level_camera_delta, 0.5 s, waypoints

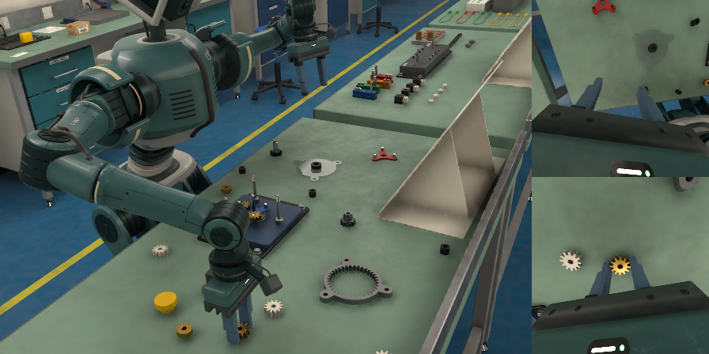R -86 655 700, 1 100 0, -47 0 -88, 32. L 103 479 1445, 13 98 -16, -79 0 -62, 61. Base. Camera 669, -3 46 89, 100 6 0

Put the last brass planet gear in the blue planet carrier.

R500436502499499500495 L500500500
